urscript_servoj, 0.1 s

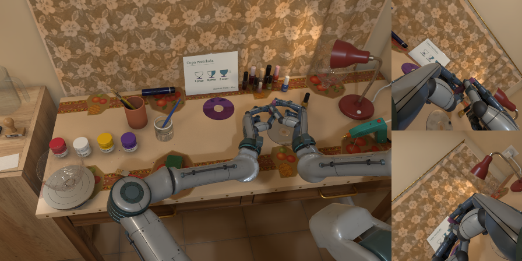R joints 151 17 28 123 -13 72 32, 614 -30 939, 69 72 0, 71 -69 14, 7, tips 17 35 122, 27 57 122, 7 58 123, -7 29 64, -17 31 57. L joints 112 41 64 117 -24 61 4, 619 -22 907, 53 -85 0, -84 -53 -8, 9, tips 16 -36 121, 29 -59 122, 6 -62 123, -8 -29 65, -17 -31 57. Torso joints 544. Camera -84 227 1654, 65 -1 -76, -4 -100 -2
servoj([2.6423, 0.2988, 0.4912, 2.1405, -0.2240, 1.2607, 0.5643]) # right
rq_move(235) # right
set_thumb([0.017, 0.035, 0.122]) # right
set_index([0.027, 0.057, 0.122]) # right
set_middle([0.007, 0.058, 0.123]) # right
set_ring([-0.007, 0.029, 0.064]) # right
set_little([-0.017, 0.031, 0.057]) # right
servoj([1.9616, 0.7194, 1.1149, 2.0367, -0.4144, 1.0703, 0.0661]) # left
rq_move(229) # left
set_thumb([0.016, -0.036, 0.121]) # left
set_index([0.029, -0.059, 0.122]) # left
set_middle([0.006, -0.062, 0.123]) # left
set_ring([-0.008, -0.029, 0.065]) # left
set_little([-0.017, -0.031, 0.057]) # left
set_torso([0.544])

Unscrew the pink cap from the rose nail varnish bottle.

servoj([2.5844, 0.5191, 0.4632, 2.0807, -0.5939, 0.9551, 0.7767]) # right
rq_move(255) # right
set_thumb([0.021, 0.079, 0.093]) # right
set_index([0.019, 0.037, 0.113]) # right
set_middle([0.004, 0.032, 0.108]) # right
set_ring([-0.008, 0.029, 0.063]) # right
set_little([-0.016, 0.031, 0.058]) # right
servoj([1.9626, 0.7179, 1.1140, 2.0405, -0.4179, 1.0730, 0.0618]) # left
rq_move(254) # left
set_thumb([0.021, -0.076, 0.095]) # left
set_index([0.019, -0.036, 0.113]) # left
set_middle([0.005, -0.036, 0.108]) # left
set_ring([-0.009, -0.030, 0.064]) # left
set_little([-0.016, -0.031, 0.057]) # left
